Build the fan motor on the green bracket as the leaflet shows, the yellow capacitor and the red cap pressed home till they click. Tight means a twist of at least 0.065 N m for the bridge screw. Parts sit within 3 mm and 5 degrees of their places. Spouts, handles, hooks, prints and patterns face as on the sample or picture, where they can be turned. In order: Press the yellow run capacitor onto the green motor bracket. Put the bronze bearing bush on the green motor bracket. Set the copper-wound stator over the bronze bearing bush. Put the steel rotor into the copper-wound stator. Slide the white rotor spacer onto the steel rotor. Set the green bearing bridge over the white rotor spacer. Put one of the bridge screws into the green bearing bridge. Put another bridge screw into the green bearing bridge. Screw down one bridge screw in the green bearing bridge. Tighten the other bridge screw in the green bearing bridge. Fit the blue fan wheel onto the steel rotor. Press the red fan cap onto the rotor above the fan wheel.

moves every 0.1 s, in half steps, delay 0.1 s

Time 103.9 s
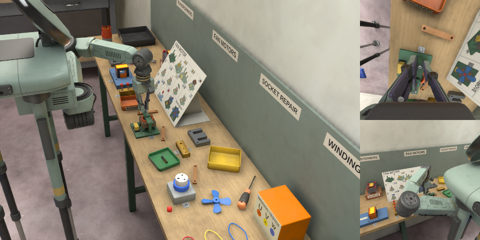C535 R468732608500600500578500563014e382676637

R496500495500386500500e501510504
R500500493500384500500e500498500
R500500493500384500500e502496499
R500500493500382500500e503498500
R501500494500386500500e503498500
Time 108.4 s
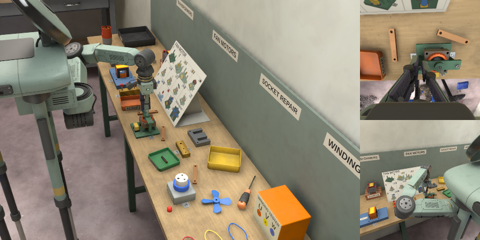C535 R470732607500600500511500401007e389690643

R499500496500570500500
hold
R500500500500504500500
hold
R500500500500500500510
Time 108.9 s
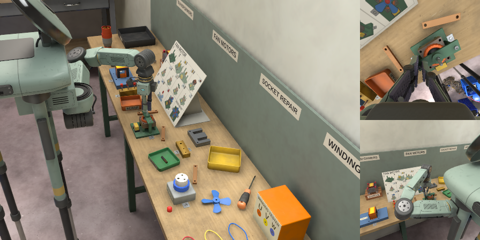C535 R470733606500600500480500402007e391694644

R500500500500500500507
hold
hold
R500500500500492500500
R500500503500452500500
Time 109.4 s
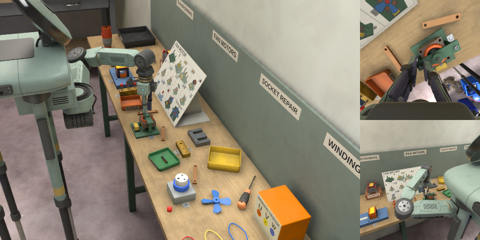C535 R470733606500600500482500402014e391694644

R499500506500408500500
R498500507500388500500e474444482
R498500507500384500500
R496500505500382500500
R495500504499384498500
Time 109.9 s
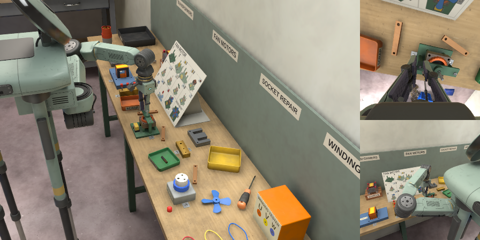C535 R470733608500600500562500422014e387683641

R495500504500382500500e483470485
R494500502500380500500e487484490
R496500501500384500500e492496496
R493500500500382500500e493506500
R493500498500382500500e493498498
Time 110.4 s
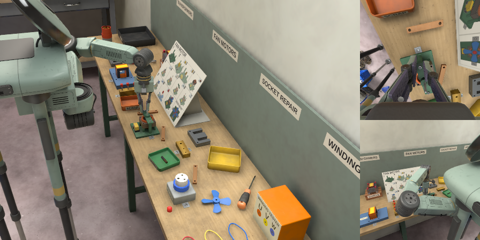C535 R468733608500600500598500519014e383676637

R495500496500384500500e495496496
R496500495500380500500e498504501
R496500495500384500500e498496497
R498500494500384500500e499496498
R498500494500384500500e501502502
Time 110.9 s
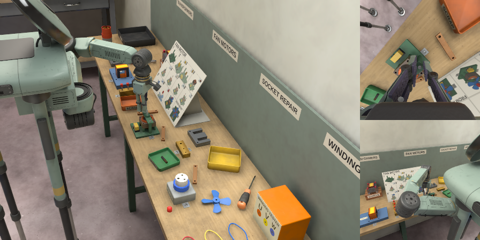C535 R467733607500600500531500595014e382676637

R500500493500380500500e503500500
R502500493500382500500e506500501
R504500495500384500500e508506504
R504500495500384500500e508502504
R505500496500380500500e506496501
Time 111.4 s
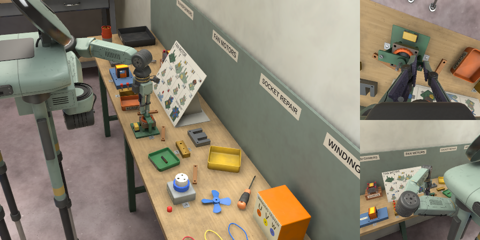C535 R467733606500600500430500572014e383676637

R506500498500382500500e508502504
R506500498500382500500e509506506
R507500500500382500500e504498502
R506500501500382500500e504488495
R507500502500392500486e502488496
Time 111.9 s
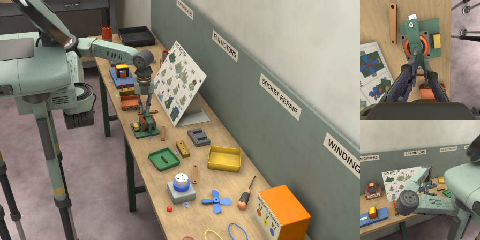C535 R469733605500600500404500472014e384676638

R504500502500430500500
R501500502500474500500
hold
hold
hold
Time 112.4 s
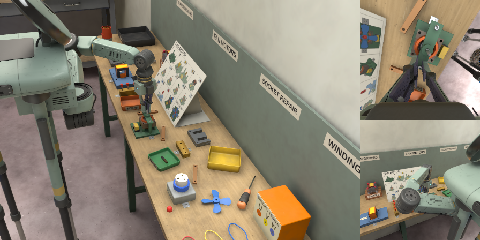C535 R470733605500600500424500435008e385674637

R500500500500508500500
R496500498500548500500e505532514
R495500496500592500500
R493500498500614500500
R493500500500616500500
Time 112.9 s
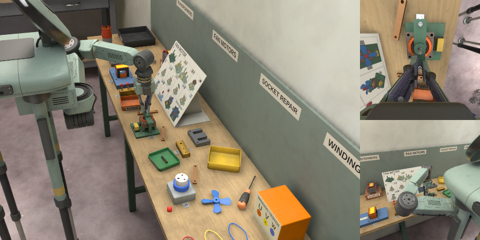C535 R469733605500600500403500475007e386680639

R493500500500616500500e502528509
R494500502500616500500e494502499
R494500505500618500500e493500498
R494500505500618500500e492498496
R495500506500618500500e492498496
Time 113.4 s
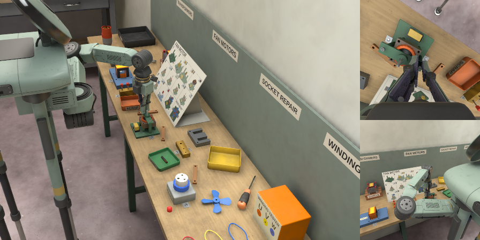C535 R467733606500600500432500574007e386687641

R498500507500616500500e499502498
R498500507501616502500e496496498
R500500507500616500500e499498498
R502500506500618500500e500500500
R502500506500618500500e502498499
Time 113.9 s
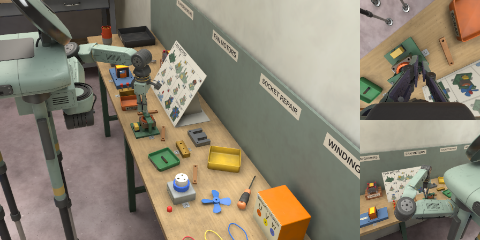C535 R467733607500600500533500595007e384687641

R504500505500618500500e507506502
R505500504500616500500e504500502
R505500504500620500500e507502502
R506500501502618499500e507498500
R506500501502618499500e507498500
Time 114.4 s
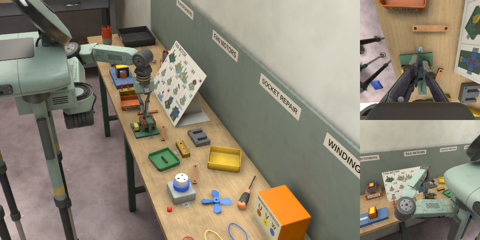C535 R468733608500600500599500515007e385687641

R506500498500616500500e507500502
R506500498500618500500e506496501
R505500496500618500500e507502502
R504500495500620500500e506498501
R502500493500618500500e509512506
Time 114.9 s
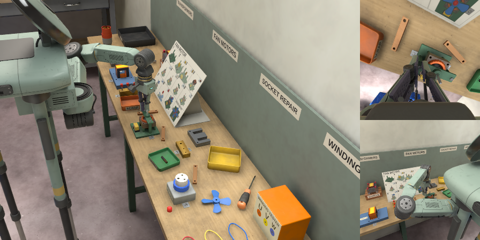C535 R470733608500600500561500420007e387687642

R501500494500618500500
R501500494500610500500
R499500496500570500500
R499500498500526500500
hold
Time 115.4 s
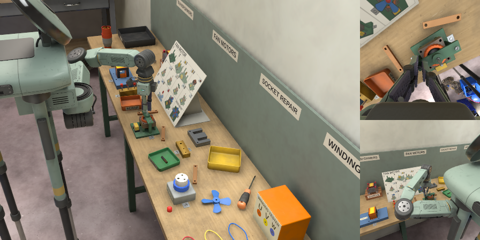C535 R470733606500600500480500402007e391695644

hold
R500500500500500500510
R500500500500500500507
hold
R500500500
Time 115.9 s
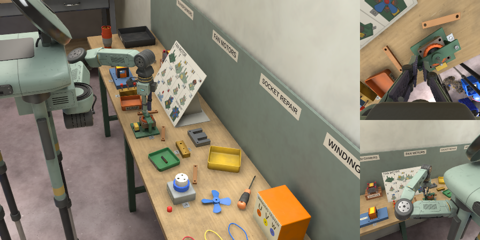C535 R470733606500600500479500402014e391695644

R500500500500492500500e496492498
R500500503500452500500e487472493
R499500506500408500500
R499500506500386500500
R499500506500382500500e473444481
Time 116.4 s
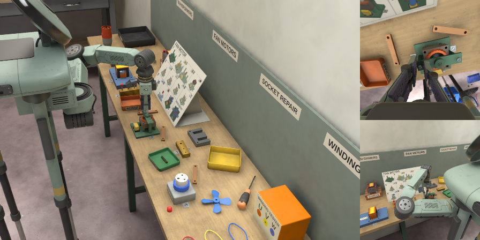C535 R470733607500600500523500403014e389690643

R496500505500382500500
R496500505500382500500
R495500504499382498500e482468483
R494500502499384498500e486488491
R493500500500382500500e490500497
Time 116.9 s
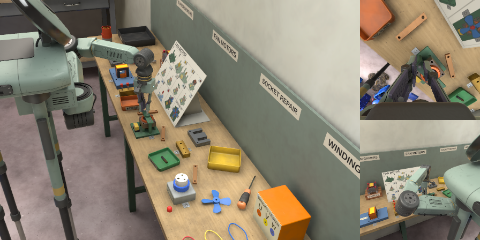C535 R469733608500600500597500475014e384677638

R493500500500380500500e493502498
R494500499500380500500e493498498
R495500496500384500500e497502500
R495500494500384500500e499500498
R496500495500384500500e498494497
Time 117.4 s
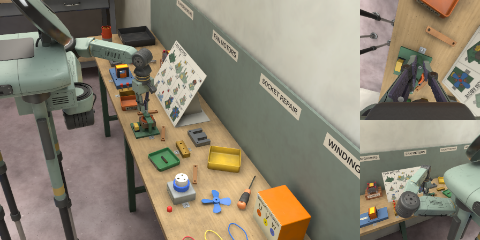C535 R467733608500600500568500574014e382676637

R498500494500382500500e503500500
R500502493500382500500e504508505
R501502494500382500500e504502502
R501500494500382500500e503498500
R502500493500384500500e508506504
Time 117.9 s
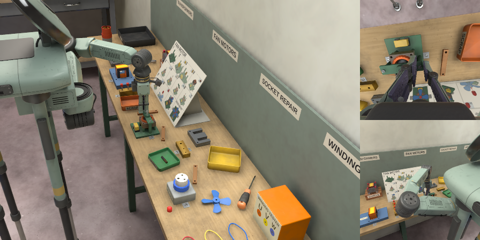C535 R467733606500600500467500594014e382676637

R504500495500384500500e506494498
R506500498500382500500e507494500
R506500498500380500500e508500504
R506502498500382500500e507500502
R507500500500382500500e507500502
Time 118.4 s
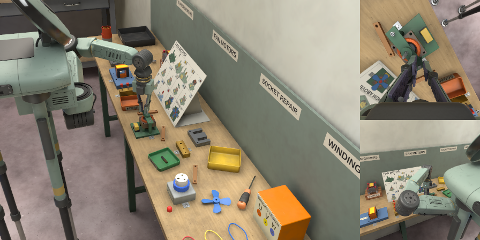C535 R468733605500600500401500515014e384676637

R507500502500382500500e504486495
R507502502500388500486e503492498
R503500500500432500500
R500500500500476500500e501504502
hold
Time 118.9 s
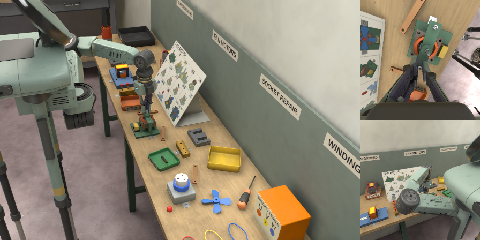C535 R470733605500600500423500436008e385675637

hold
hold
R500500500500508500500
R497500500500548500500
R494500499500592500500
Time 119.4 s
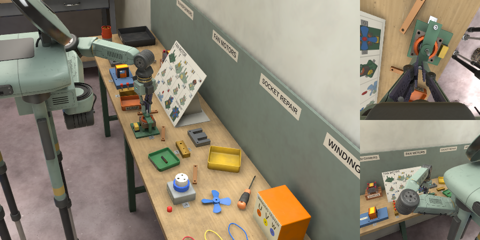C535 R469733605500600500420500440007e385675637

R493500498500614500500
R493500500500614500500
R493500500500618500500e504530509
R492500503500616500500e494504499
R494500505500616500500e493500498
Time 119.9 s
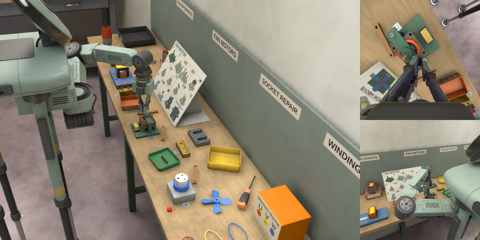C535 R468733605500600500407500538007e387687642

R495500506500618500500e495498496
R496500505500616500500e493498498
R498500507500618500500e494502499
R499500508500618500500e495494496
R500500507502618499500e497502500
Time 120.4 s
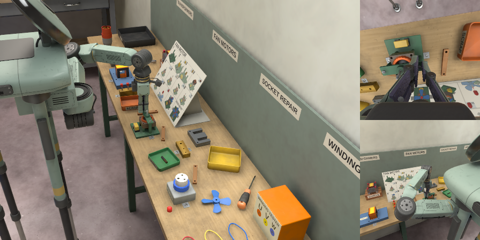C535 R467733607500600500491500600007e385687641

R502500506502616499500e500502500
R502500506500618500500e500500500
R504500505500618500500e504504502
R505500504500618500500e503498500
R505500504500616500500e504502502
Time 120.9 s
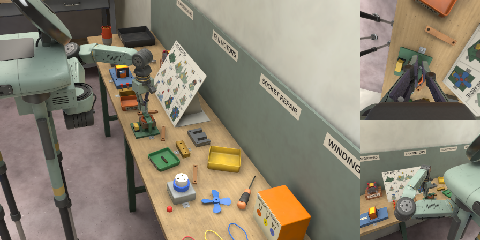C535 R468733608500600500583500556007e385688641

R506500501500616500500e506498501
R507500500500618500500e506494501
R506500498500616500500e507500502
R506500498500616500500e506496501
R505500496500620500500e505504504
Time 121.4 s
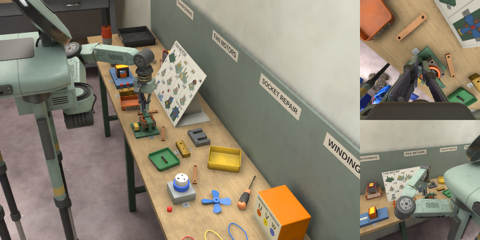C535 R469733608500600500589500454007e387687642

R504500495500620500500e501498502
R502500493500618500500e509512506
R501500494500616500500
R500500493500612500500
R499500496500570500500e512530509
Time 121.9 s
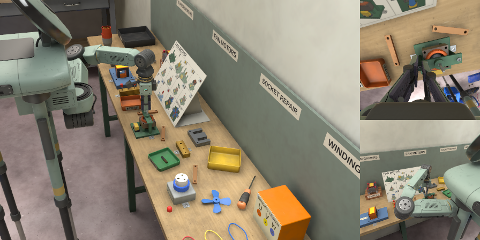C535 R470733607500600500493500400008e391693644

R499500498500528500500
R500500500
hold
R500500500500502500510
R500500500500502500507
hold
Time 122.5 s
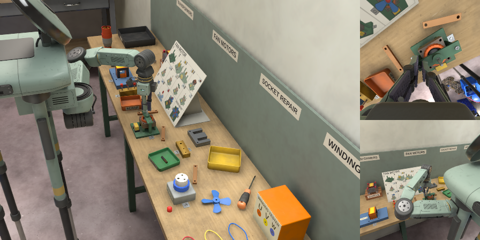C535 R470733606500600500481500402007e391694644

hold
hold
hold
R500476500500492500500
R500452500500480500500
R500450497500446500500
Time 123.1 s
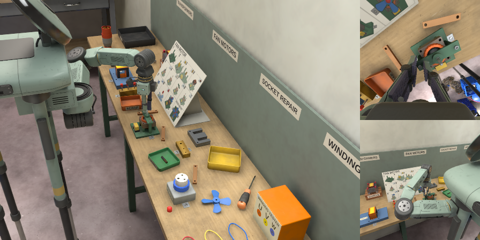C535 R470731606500600500482500402014e391693644

R502462496500410500500e484430479
R504470495500392500500e475418471
R501472492499392498500e479422466
R503474488499390498500e491444474
R505476484500390500500e510478493
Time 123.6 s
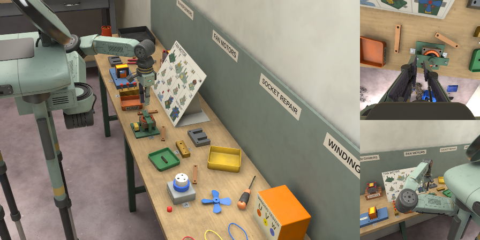C535 R470721605500600500555500417014e387675638

R509482478500390500500e521498504
R509488476499390498500e526508508
R508494474499392498500e520498503
R508498471500388500500e522496503
R508502471500390500500e524494502
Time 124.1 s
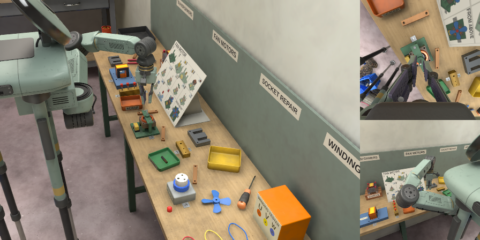C535 R472716599501600500600499502014e392672637

R508506471500390500500e524496502
R508510474500392500500e521496501
R508512474499392498500e522502503
R509516476499388498500e520500503
R507518477499388498500e521504504
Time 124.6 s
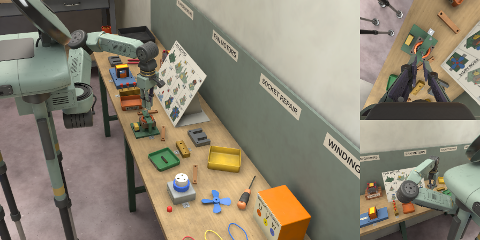C535 R474718592500600501552499585014e398671638

R506520478500388500500e523510507
R505520481498390501500e523512507
R506520485500390500500e519514508
R503520488500390500500e514510505
R503520490499390498500e507506502
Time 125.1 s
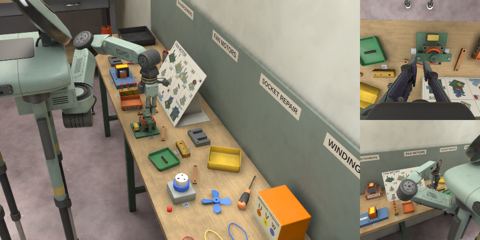C535 R476724586500600501446499584014e404673639

R502518493499390498500e504504502
R502514496500390500500e506510505
R500512497500390500500e506514505
R499510498500390500500e499500498
R500508500500396500500e487472487
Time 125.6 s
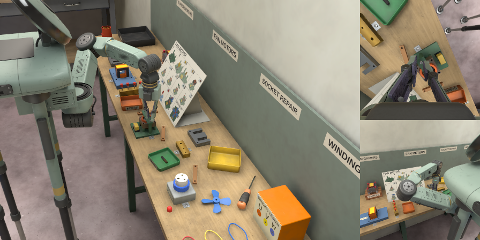C535 R477728585500600500400500510014e406675640

R500504500500434500500e487472487
R500500500500476500500
hold
hold
R500508500
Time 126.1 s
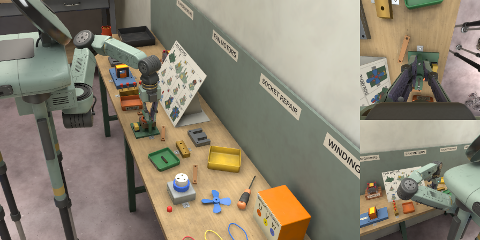C535 R477729585500600500408500461014e404671638

R500514500
R500516500
R500516500500500500486
hold
hold
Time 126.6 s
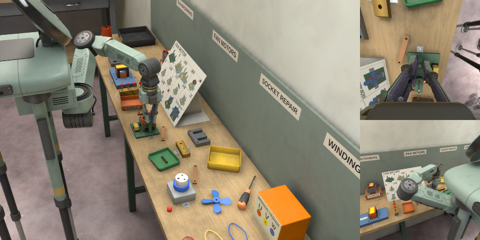C535 R477732585500600500408500461013e404672639

R500500500
hold
hold
R500500500500508500500
R497500500500546500500
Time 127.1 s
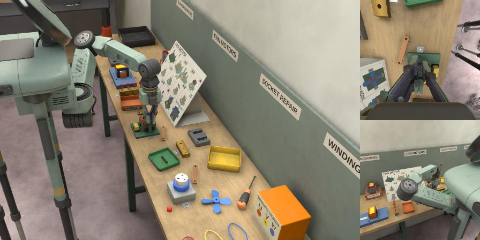C535 R477732585500600500408500461007e404672639

R494500499500590500500
R494500499500612500500e522568526
R494500502500614500500
R494500502500616500500e510540513
R495500504500614500500e498514504
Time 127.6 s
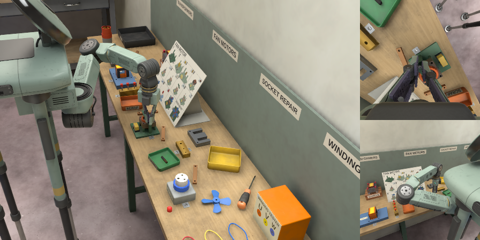C535 R476732585500600500406500535007e408684643

R495500506498614501500e493504500
R495500506500614500500e493502498
R498500507500614500500e496506501
R499500508501616502500e496500501
R500500507501616502500e493488498
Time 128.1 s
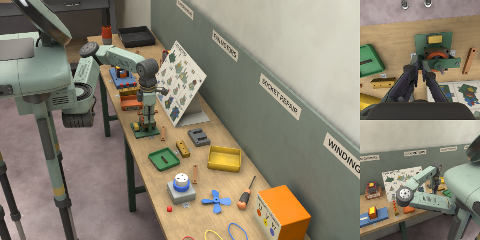C535 R475732586500600500495500600007e407687644

R500500507500614500500e497502500
R503500508500614500500e500502500
R503500508502614499500e499492496
R505500506502614499500e504502499
R506500505502616499500e500498500
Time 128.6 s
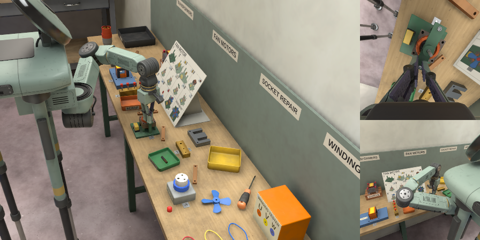C535 R475732587500600500578500563007e406687644

R505500504502614499500e507504500
R507500502502616499500e509500498
R506500501502614499500e502488496
R507500500502616499500e507498500
R507500500500618500500e507498500
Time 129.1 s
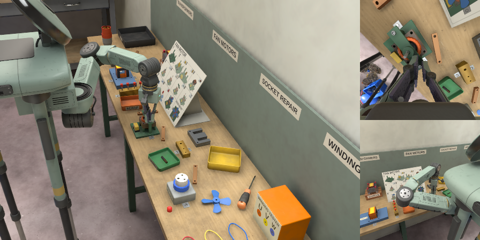C535 R476732587500600500593500464007e407686644

R507500500500618500500e508502501
R506500498502616499500e507498500
R505500496502614499500e504494499
R505500496502614499500e508502501
R502500496500606497500
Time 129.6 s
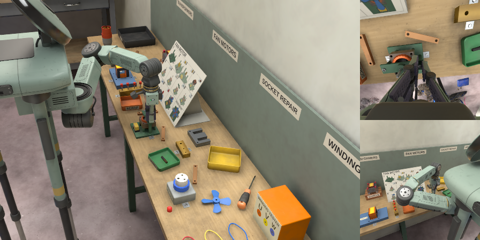C535 R477732586499600500502500400007e410687644

R503500498499568498500
R503500500500528500500e506506501
R503500500
hold
R503500500500498497510
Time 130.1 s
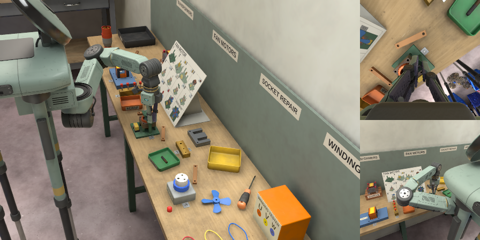C535 R477732586499600500462499408007e412690645

R503500500500498497507
hold
hold
R500500500500492500500
R501500502500452500500
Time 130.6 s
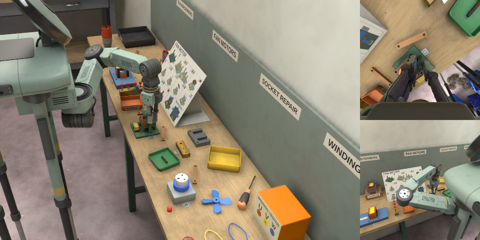C535 R478732586500600500462500407014e411690645

R501500504500410500500
R499500506500390500500
R499498506500386500500e470436480
R496500505498384501500e474450482
R496500505500384500500e483474491
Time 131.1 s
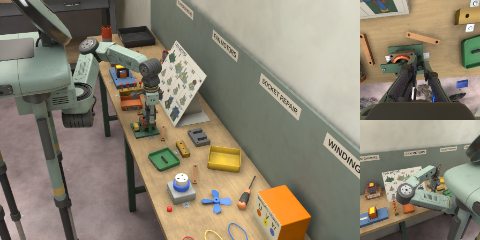C535 R478732587500600500536500407014e406679642

R495500504500386500500e490498500
R495500504500384500500e490500500
R494500502499384498500e489500498
R491500502500384500500e494508502
R490500500500386500500e493498498
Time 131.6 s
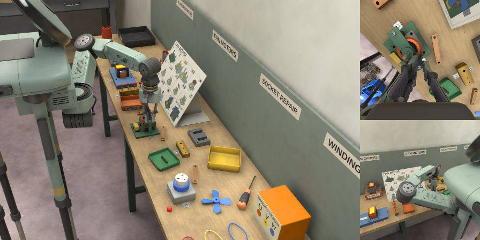C535 R476732588500600500600500497013e403677641

R494500499500384500500e496496498
R495498496500384500500e500500500
R496500495500384500500e500500500
R496500495500386500500e500496497
R498500494500382500500e504502502
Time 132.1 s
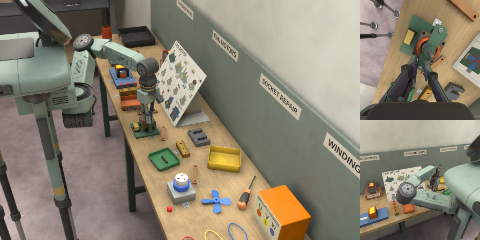C535 R475732587500600500552500585014e402676640

R500500493500382500500e504504505
R501502494500386500500e502494499
R501500494500386500500e504498499
R502498493500386500500e507502502
R504500495500384500500e507498500
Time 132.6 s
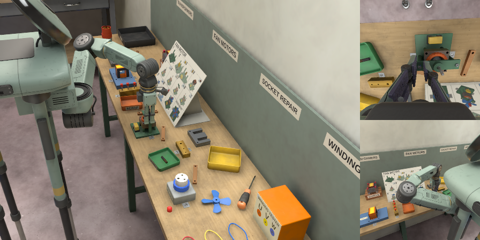C535 R475732586500600500460500591014e403675640

R505500496500384500500e507498500
R505500496500382500500e510504503
R506500498500384500500e507502502
R507500500500384500500e504496499
R507500500500392500486
